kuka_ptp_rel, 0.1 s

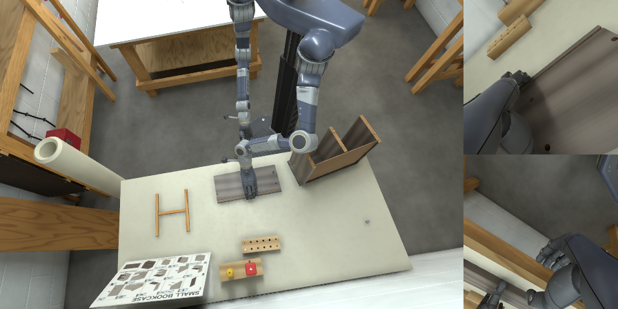R joints -61 -6 10 69 23 -12 155, 363 124 787, 57 82 0, 0 0 -100, 44, tips 15 18 124, 21 77 125, 4 76 125, -13 77 122, -27 79 109. L joints 41 56 -120 70 26 -71 125, 487 286 779, -1 -1 -100, -49 -87 1, 96, tips 16 37 106, 21 -133 105, 4 -132 108, -13 -132 104, -29 -120 89. Torso joints 692. Base. Camera 697 594 2031, -19 -36 -91, -78 62 -8

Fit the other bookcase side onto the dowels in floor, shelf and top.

R: PTP_REL {A1 0.03, A2 -0.03, A3 -0.02, A4 0.08, A5 -0.05, A6 -0.04, A7 0.05}
R: GRIP(44.1)
L: PTP_REL {A1 -1.11, A2 -0.76, A3 0.12, A4 1.16, A5 -0.42, A6 -1.89, A7 1.52}
